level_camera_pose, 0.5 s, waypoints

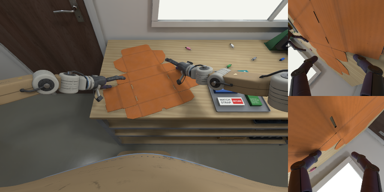R 171 536 548, -40 48 78, -77 -64 1, 81, tips 0 -48 146, 0 50 147. L -150 530 406, 56 66 51, -77 64 1, 96, tips 0 55 146, 0 -58 146. Base. Head 0 58. Camera 1400, 0 85 52, 100 0 0
R543634387460548578423436501081t500500500i500500500 L462633352556566551423564501096t500500500i500500500 B500500500 E500500

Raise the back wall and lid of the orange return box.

R538634366451559564423436501087t500494500 L454633345558568545423564501105t500508499
